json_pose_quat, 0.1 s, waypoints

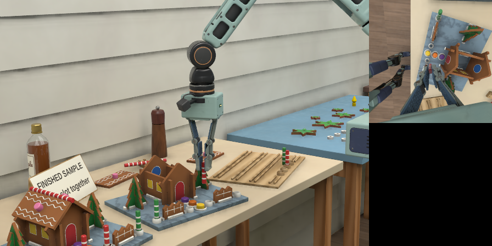R 448 244 126, 0 0 -100, 95 31 0, 10. Base. Camera -417 1389 549, 61 -76 -22, -78 -62 -3
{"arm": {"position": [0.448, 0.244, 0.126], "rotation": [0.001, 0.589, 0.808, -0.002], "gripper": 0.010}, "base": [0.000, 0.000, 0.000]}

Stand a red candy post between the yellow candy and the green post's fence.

{"arm": {"position": [0.448, 0.274, 0.125], "rotation": [0.002, 0.593, 0.805, 0.000], "gripper": 0.008}}
